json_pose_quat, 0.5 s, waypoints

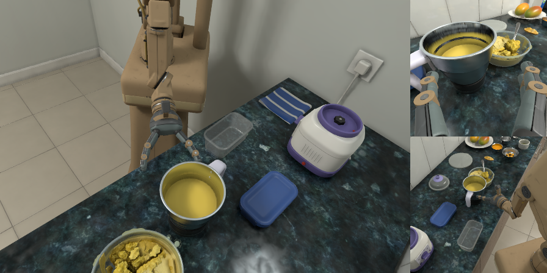R 503 101 128, 93 25 -29, 26 -97 0, 106, tips 0 -63 122, 10 62 123, -10 62 123. Camera 848 130 614, -66 7 -75, -3 99 13
{"arm": {"position": [0.503, 0.101, 0.128], "rotation": [0.076, -0.796, -0.105, -0.591], "gripper": 0.106, "thumb": [0.000, -0.063, 0.122], "index": [0.010, 0.062, 0.123], "middle": [-0.010, 0.062, 0.123]}}

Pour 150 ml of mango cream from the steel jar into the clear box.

{"arm": {"position": [0.525, 0.120, 0.057], "rotation": [0.082, -0.771, -0.099, -0.623]}}
